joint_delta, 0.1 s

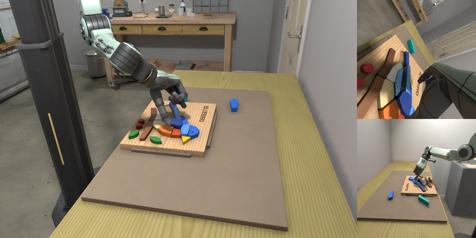R joints 67 26 66 45 -99 -133, 427 -432 91, 39 -17 -90, 47 88 4, 73, tips 20 -7 148, 19 118 149, 8 53 90, -13 48 80. Torso joints 823. Base. Camera 390 -1269 509, 5 88 -47, 100 -7 -4

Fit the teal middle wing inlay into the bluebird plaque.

R476456577492500583485t500512500i500489500m500500500r500500500 B500500500
